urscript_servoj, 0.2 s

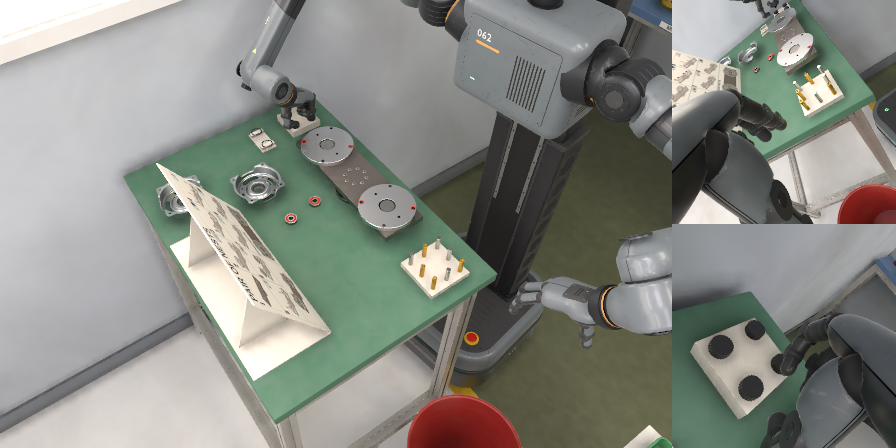R joints 67 96 -107 94 -82 84 -7, 313 -484 63, 0 0 -100, -97 -23 0, 21, tips 18 19 108, 26 70 108, 6 44 75, -13 40 66. L joints 7 78 7 106 117 -93 -67, 449 380 242, 0 0 -100, 0 100 0, 96, tips 17 13 122, 29 -106 123, 6 -107 125, -18 -107 121. Torso joints 738. Base. Camera 1039 502 1124, -41 -47 -78, -74 68 -3
servoj([1.1749, 1.6740, -1.8743, 1.6423, -1.4260, 1.4698, -0.1168]) # right
rq_move(199) # right
set_thumb([0.018, 0.019, 0.108]) # right
set_index([0.026, 0.070, 0.108]) # right
set_middle([0.006, 0.044, 0.075]) # right
set_ring([-0.013, 0.040, 0.066]) # right
servoj([0.1202, 1.3588, 0.1230, 1.8461, 2.0445, -1.6276, -1.1685]) # left
rq_move(0) # left
set_thumb([0.017, 0.013, 0.122]) # left
set_index([0.029, -0.106, 0.123]) # left
set_middle([0.006, -0.107, 0.125]) # left
set_ring([-0.018, -0.107, 0.121]) # left
set_torso([0.738])
set_base([0.000, 0.000, 0.0000])

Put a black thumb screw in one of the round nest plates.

servoj([1.1623, 1.6835, -1.8801, 1.6704, -1.5446, 1.4323, -0.2316]) # right
rq_move(215) # right
set_thumb([0.018, 0.021, 0.107]) # right
set_index([0.026, 0.070, 0.109]) # right
set_middle([0.006, 0.044, 0.074]) # right
set_ring([-0.013, 0.041, 0.066]) # right
set_base([0.000, 0.000, -0.0003])
